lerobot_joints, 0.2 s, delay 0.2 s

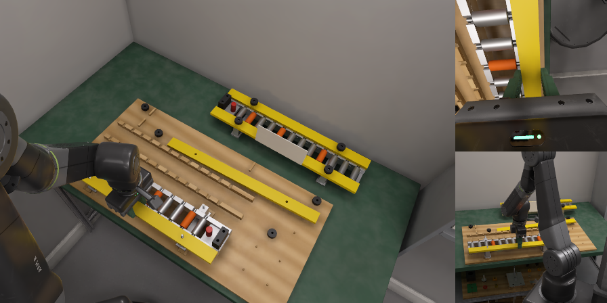R joints 21 31 113 0 36 -63, 364 -186 76, 0 0 -100, -67 74 0, 33. Torso joints 445. Base. Camera -32 -258 905, 51 -21 -84, -28 -96 6
{"j1.pos": 21.0, "j2.pos": 30.9, "j3.pos": 113.0, "j4.pos": 0.3, "j5.pos": 36.2, "j6.pos": -63.5, "grip.pos": 30, "t1.pos": 445.0, "forward.pos": 0.0, "left.pos": 0.0, "turn_left.pos": 0.0}

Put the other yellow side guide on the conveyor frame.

{"j1.pos": 21.1, "j2.pos": 30.3, "j3.pos": 112.7, "j4.pos": 0.4, "j5.pos": 37.0, "j6.pos": -63.6, "grip.pos": 44, "t1.pos": 445.0, "forward.pos": -0.1, "left.pos": 0.1, "turn_left.pos": 0.0}
